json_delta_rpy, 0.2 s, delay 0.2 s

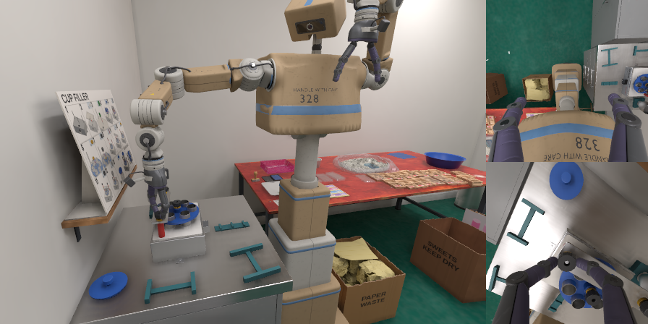R 236 -633 1038, 0 0 -100, -87 -50 0, 26, tips 0 -22 146, 0 21 147. L 283 -15 1440, 0 0 -100, 0 -100 0, 126, tips 0 75 146, 0 -74 147. Base. Camera 941 -549 1409, -92 24 -30, 25 97 0

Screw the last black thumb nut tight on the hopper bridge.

{"right": {"position": {"x": 0.4, "y": -0.1, "z": -0.2}, "rotation": {"roll": 0.1, "pitch": 0.1, "yaw": -6.0}, "grip": 0.05, "thumb": {"thumb_x": 0.0, "thumb_y": 7.1, "thumb_z": -3.8}, "index": {"index_x": 0.0, "index_y": -10.2, "index_z": -6.6}}}
